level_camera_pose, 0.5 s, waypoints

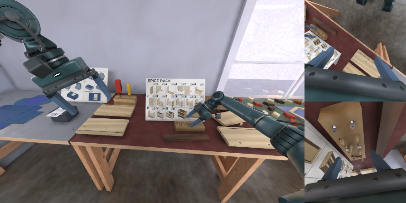R 238 419 499, -62 79 3, -5 0 -100, 76. L -195 160 277, 32 94 16, -91 35 -23, 110. Base. Head -11 29. Camera 1260, 0 49 87, 100 0 0
R560605375438579503495500400076 L451540319532594516409535477110 B500500500 E500500

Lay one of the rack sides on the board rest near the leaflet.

R560603375438578503495500400076 L444559328561564546440576475110
